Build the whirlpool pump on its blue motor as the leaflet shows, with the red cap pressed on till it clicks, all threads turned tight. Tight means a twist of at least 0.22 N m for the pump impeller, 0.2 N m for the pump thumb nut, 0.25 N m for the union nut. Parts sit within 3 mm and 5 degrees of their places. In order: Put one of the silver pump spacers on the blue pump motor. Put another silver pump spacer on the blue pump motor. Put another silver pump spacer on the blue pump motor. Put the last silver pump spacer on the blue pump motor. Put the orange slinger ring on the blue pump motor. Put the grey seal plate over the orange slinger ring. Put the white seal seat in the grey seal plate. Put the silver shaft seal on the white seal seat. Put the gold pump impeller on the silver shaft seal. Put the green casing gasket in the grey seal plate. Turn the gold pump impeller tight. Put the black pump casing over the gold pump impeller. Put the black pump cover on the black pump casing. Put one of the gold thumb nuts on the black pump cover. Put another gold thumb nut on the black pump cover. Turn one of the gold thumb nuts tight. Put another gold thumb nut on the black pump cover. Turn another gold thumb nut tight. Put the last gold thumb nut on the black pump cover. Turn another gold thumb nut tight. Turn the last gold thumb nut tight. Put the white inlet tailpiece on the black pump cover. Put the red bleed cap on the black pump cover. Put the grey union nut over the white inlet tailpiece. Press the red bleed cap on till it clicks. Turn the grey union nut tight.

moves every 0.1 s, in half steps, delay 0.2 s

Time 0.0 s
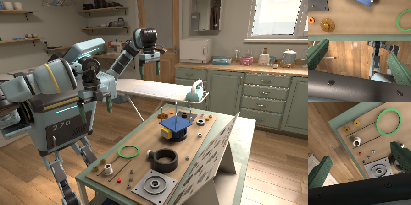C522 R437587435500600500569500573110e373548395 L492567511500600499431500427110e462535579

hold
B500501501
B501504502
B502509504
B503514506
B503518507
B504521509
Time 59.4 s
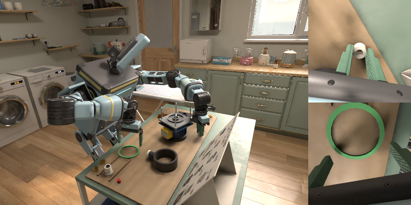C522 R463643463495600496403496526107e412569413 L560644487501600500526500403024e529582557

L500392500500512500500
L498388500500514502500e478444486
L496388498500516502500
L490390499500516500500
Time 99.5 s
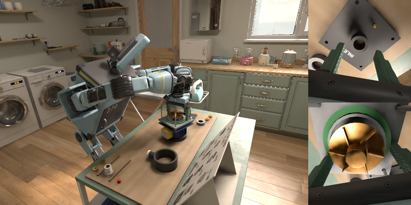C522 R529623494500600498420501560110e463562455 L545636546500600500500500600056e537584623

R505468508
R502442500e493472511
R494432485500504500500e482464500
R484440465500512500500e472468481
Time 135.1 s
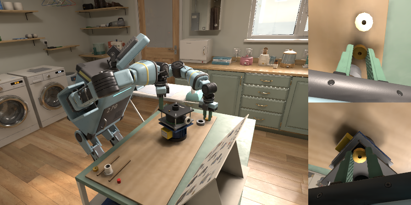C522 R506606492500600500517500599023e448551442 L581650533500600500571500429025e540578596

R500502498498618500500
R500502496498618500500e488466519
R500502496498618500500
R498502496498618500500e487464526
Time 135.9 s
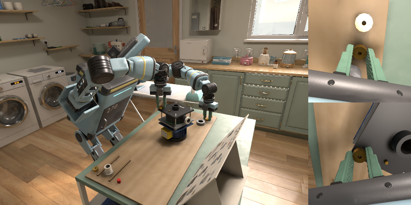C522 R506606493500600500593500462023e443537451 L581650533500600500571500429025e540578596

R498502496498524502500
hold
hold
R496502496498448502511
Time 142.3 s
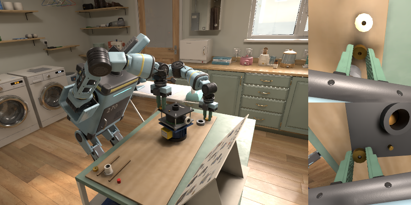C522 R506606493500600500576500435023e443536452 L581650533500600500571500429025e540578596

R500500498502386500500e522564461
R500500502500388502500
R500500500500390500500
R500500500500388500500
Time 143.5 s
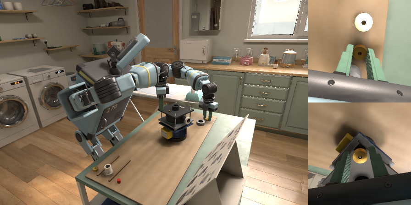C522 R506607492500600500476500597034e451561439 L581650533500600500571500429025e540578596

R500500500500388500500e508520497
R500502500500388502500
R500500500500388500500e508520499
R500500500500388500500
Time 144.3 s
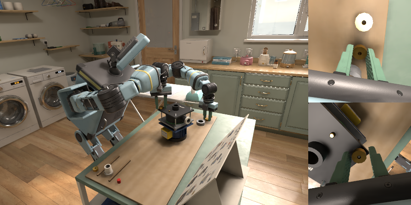C522 R506607492500600500405500468026e454569438 L581650533500600500571500429025e540578596

R498500500500588500500e484456504
R498500498500612500500
R498500498500618500500e490474503
R498500498500618500500
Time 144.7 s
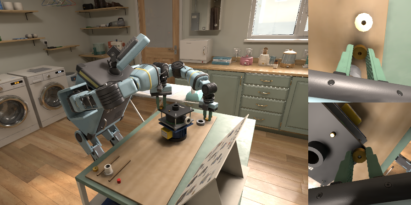C522 R506607492500600500400500505023e452563439 L581650533500600500571500429025e540578596

R498500498500618500500
R498500498500614500500
R498500498500608500500
R498500498500608500500
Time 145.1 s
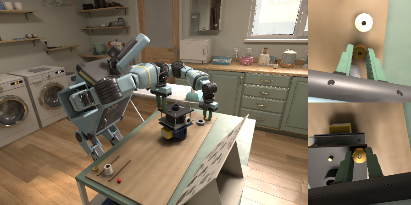C522 R506607492500600500441500581023e450559439 L581650533500600500571500429025e540578596

R498500498500614500500e491472509
R498500498500618500500
R498500498498618500500e489468513
R498500498498618500500
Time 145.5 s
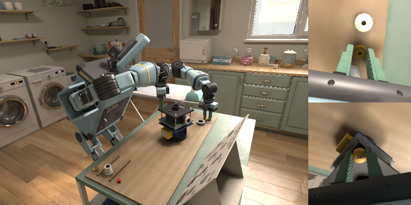C522 R506607492500600500521500598023e449554441 L581650533500600500571500429025e540578596

R498500498498618500500e490468515
R498500498498620500500
R498500498498620500500e488464521
R498500498498592500500
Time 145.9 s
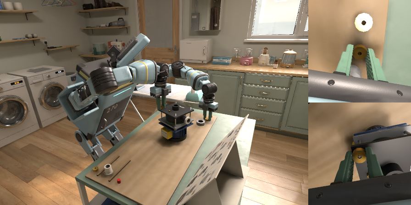C522 R506607492500600500589500545023e446547444 L581650533500600500571500429025e540578596

R498500498498544500500
hold
hold
R498500498500500500511
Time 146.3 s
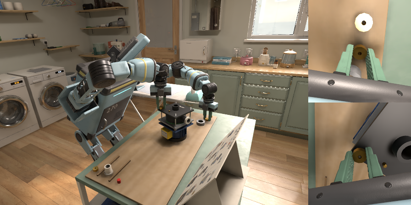C522 R506607493500600500600500493023e445544446 L581650533500600500571500429025e540578596

hold
hold
hold
R500498500 L500496500
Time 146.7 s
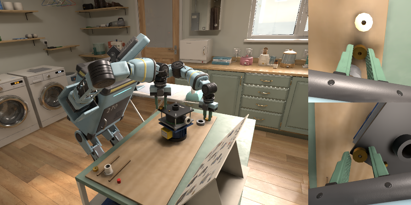C522 R506607492500600500600500493034e445544446 L581650533500600500571500429025e540578596

R500480500e500502498 L500478500500498500500
R496460496500496500500e499506492 L498456496500496500500
R485464488500494500500e492514477 L486434485500490500500
R469482475500492500500e480518464 L475420468500484500500
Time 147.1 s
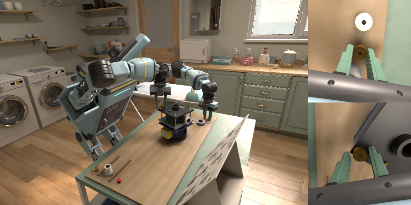C522 R506604492500600500600500494034e445544445 L581646533500600500571500430025e539576596

R449508455500490502500e462524446 L459420450502480500500e485452469
R434530443500486502503e450542427 L447424437502478500500e481452458
R423540434500484500500e437550420 L445424431500476500500e479456454
R418544430500484500500e422544426 L445424431500476500500
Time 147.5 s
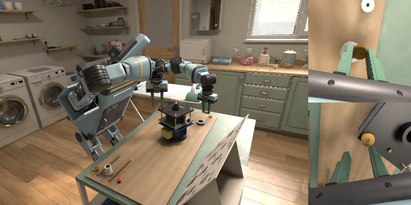C522 R497602485500600500600500501035e437550433 L574630525500600500580500440025e536566590

R416546430500482500500e413540435 L443424432500476500500
R416546430500482500500e406540444 L443426432500476500500
R416544428500482502500 L443426432498478500500
R416544428500482502500 L445426431498478500500
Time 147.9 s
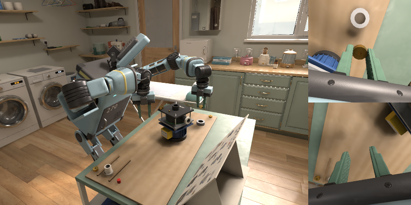C522 R479612469501600500599499514037e418560418 L562613509500600500590500455025e530557578

R416546430498484500500 L447430437500478500500
R416546430498484500503 L450438443500480500500
R416544430500482502500 L461460454500484500500
R416544428500482502500 L472484467500490500500
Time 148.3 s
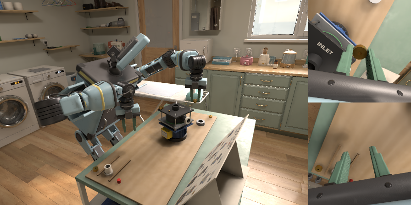C522 R461622453501600500596499527037e394572410 L550597495500600500596500471025e522552565

R418546428500484500500 L486512481500492500500e488498485
R418544430498484500500 L495528492500494500500
R421542434498482502500 L498520498
R427538439500484502500
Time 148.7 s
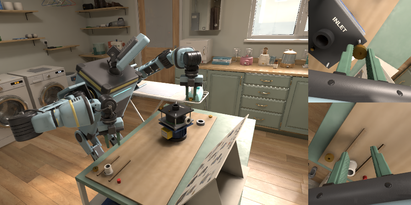C522 R442632437501600500592499540040e367586412 L545596488500600500598500479025e519552560

R445530454500488500500
R462520468498492500500
R482508484
hold
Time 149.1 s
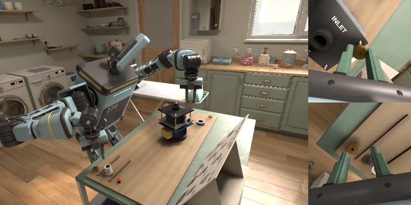C522 R428640426500600500587500549040e351593419 L544597488500600500598500480025e520552560

hold
hold
R502522500502500500500 L502516500
R502544500 L502530500
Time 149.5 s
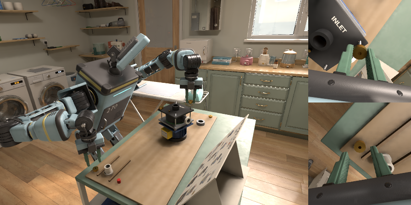C522 R427641424500600499587500550040e350593420 L545597488500600500598500480025e520552560

R500546500 L502530500
R500536500500500500471 L500522500
R500520500 L498520500
L500520500
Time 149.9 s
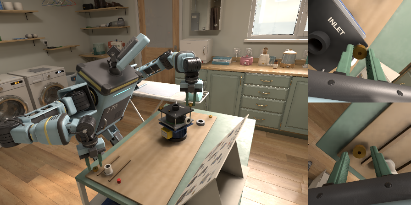C522 R427649424500600500587500550040e350594420 L545603488500600500598501480025e521554561

hold
L500504500
hold
hold
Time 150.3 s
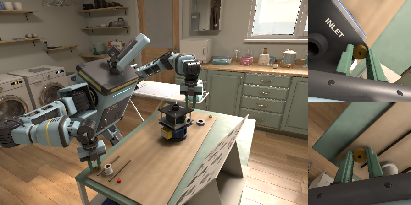C522 R427650424500600500587500550024e350594420 L545605488500600500598500480025e522555561

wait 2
L500502500500548500500
L500504500500596500500e506508503
L500504500500612500500
L500502500500614502500
L502502500502616502500e506514499
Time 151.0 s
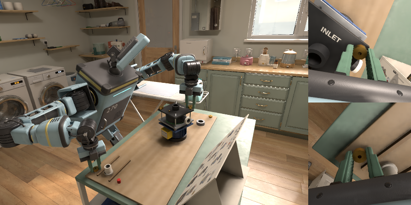C522 R427650424500600500587500550024e350594420 L545605488500600500579500439025e523557562

Re500506502 L502502500502616502500
L502502500500616502500
L502502500500614502500e506512499
L502502498502614500500
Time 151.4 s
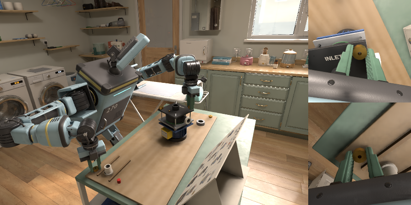C522 R427650424500600500587500550024e350594420 L545605488500600500504500400025e525560562

L502502498500614500500
L502502498500616502500e504510500
L502502498502616502500
L500502498500616500500
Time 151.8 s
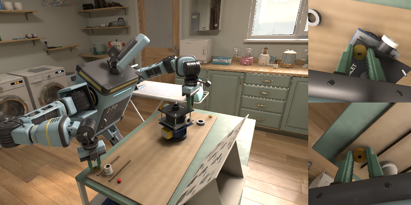C522 R427650424500600500587500550024e350594420 L545605488500600500426500432025e526562562

L500502498500614500500e504510502
L500502498500614502500
L500502498500616502500e502506498
L500502498500616502500
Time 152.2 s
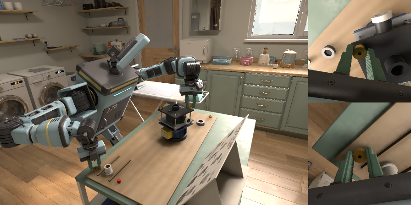C522 R427650424500600500587500550024e350594420 L545605489500600500401500512025e527564562

L500502498500616502500
L500502498500614502500e502506498
L498502498502614502500
L498502498502614502500
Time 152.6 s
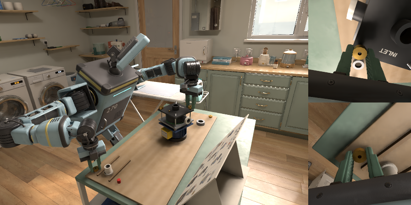C522 R427650424500600500587500550024e350594420 L545605488500600500446500584025e527566562

L498502498502614502500
L498502498500614502500e502506498
L498502498500614502500
L498502498502614502500
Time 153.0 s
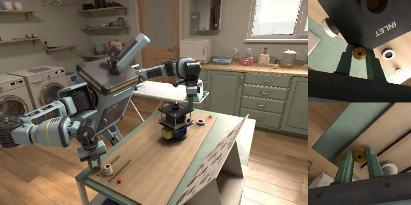C522 R427650424500600500587500550024e350594420 L545605488500600500529500596025e528568561

L498502500502606502500e500504498
L498502500500566502500
L500502500500524500500
hold
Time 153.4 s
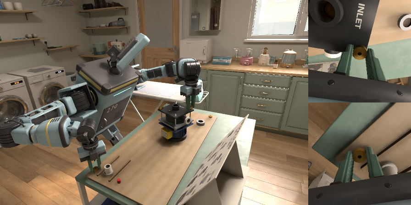C522 R427650424500600500587500550024e350594420 L545605488500600500589500546025e528569561

hold
L498502500500452500510
L500502500500404500509e498496502
L500500500500390500500
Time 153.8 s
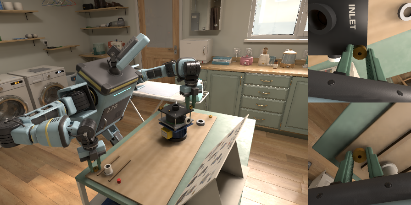C522 R427650424500600500587500550024e350594420 L545605488500600500589500546025e528569561

L500498500500390498500
L500498500500390498500e496488502
L500500500500390498500
L500498500498388498500
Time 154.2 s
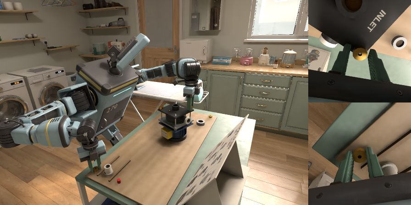C522 R427650424500600500587500550024e350594420 L545606488500600500526500597034e527567561

L500500500498388500500e500494502
L502500500500390500500
L500500500500390498500e496488500
L498500500500390498500
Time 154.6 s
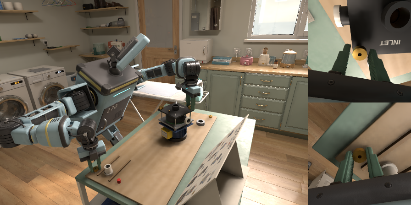C522 R427650424500600500587500550024e350594420 L545606488500600500445500583034e527566561

L500498500500390500500
L500502500498390500500e498492502
L500502500498390498500
L500498502500388498500
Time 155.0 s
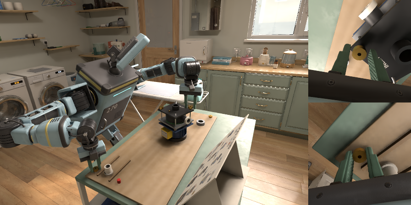C522 R427650424500600500587500550024e350594420 L545606488500600500401500515034e527564562

L500500500500390500500e494488499
L500500500500390500500
L500500500500390500500
L500500500498390498500e496486500
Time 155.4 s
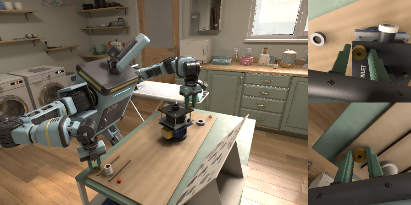C522 R427650424500600500587500550024e350594420 L545606488500600500423500436034e526562562

L500500500498390498500
L500498500500388498500
L502500500500388500500e492488499
L500500500498390500500
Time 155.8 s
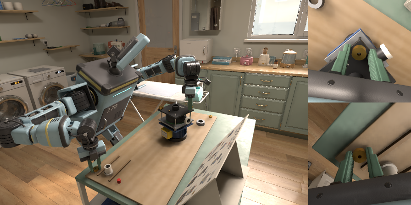C522 R427650424500600500587500550024e350594420 L545606488500600500497500400034e525560562

L500500500498398498477
L500500500500438498500
L500500500500488500500
L500500498500546502500e500502498
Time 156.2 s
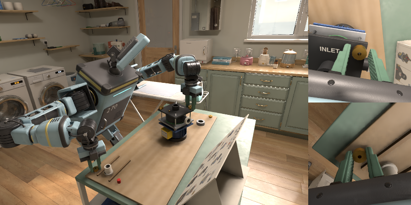C522 R427650424500600500587500550024e350594420 L545606488500600500568500426025e524557562

L500500498500590502500
L500500498500610500500
L500500498500614500500e506510497
L500500498502614502500
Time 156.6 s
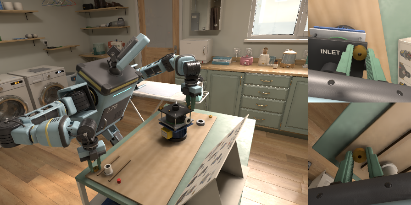C522 R427650424500600500587500550024e350594420 L545606488500600500532500405024e525559562

L500500500502614502500
L500500500500614500500e506510501
L500500498500614500500
L500500498502614502500e500508496
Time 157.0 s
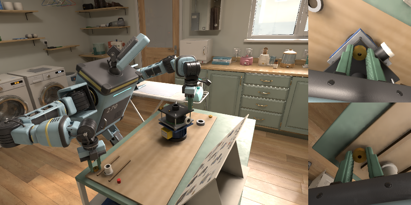C522 R427650424500600500587500550024e350594420 L545606488500600500449500414024e526562562

L500500498502614502500
L500500500500612502500
L500500500500612502500e504510500
L500500500500612502500
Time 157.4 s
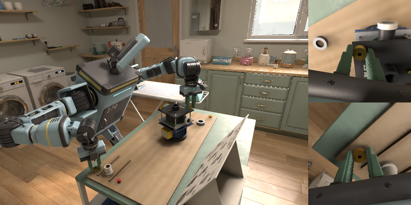C522 R427650424500600500587500550024e350594420 L545606488500600501401500483024e527564562

L500500498500612502500e500504500
L500500498500612502500
L500502500500612502500
L500502500500614502500
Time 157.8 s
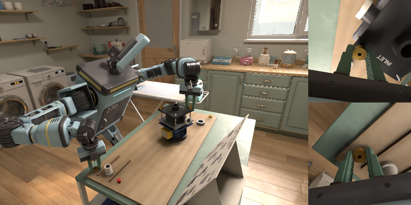C522 R427650424500600500587500550024e350594420 L545606488500600500423500563024e527565562

L500502500502614500500e500502500
L500502498502612500500
L500502498502612502500
L500502498502614502500
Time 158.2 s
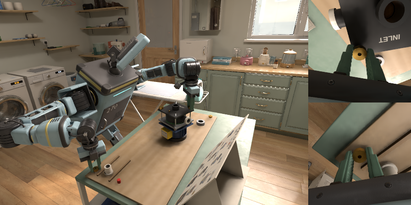C522 R427650424500600500587500550024e350594420 L545606488500600500498500600024e528567562

L500502498500612500500e502504500
L500502498500612500500
L500502498500604502500
L500502498500566502500
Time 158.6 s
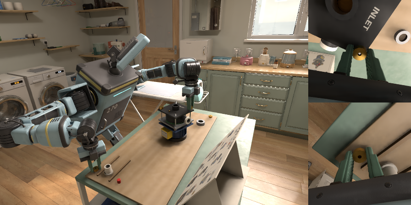C522 R427650424500600500587500550024e350594420 L545606488500600500574500567024e528569561

hold
L500502498500504500500
hold
hold
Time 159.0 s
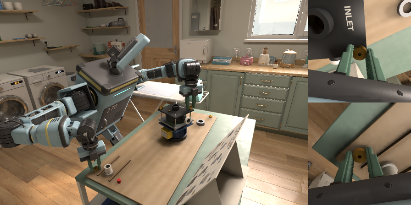C522 R427650424500600500587500550024e350594420 L545606488500600500594500533024e528570561

L500502498500452500510e498494500
L500502498498404500500
L500502498498388498500e500492500
L500500500500386498500
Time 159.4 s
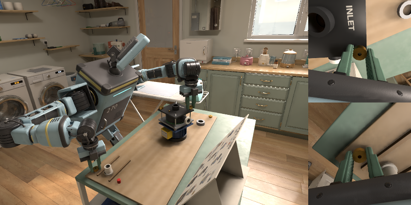C522 R427650424500600500587500550024e350594420 L545606488500600500584500555033e528569561

L500498502500388500500e498492500
L500498502500388500500
L500498500500388498500e496488502
L500500500500388498500
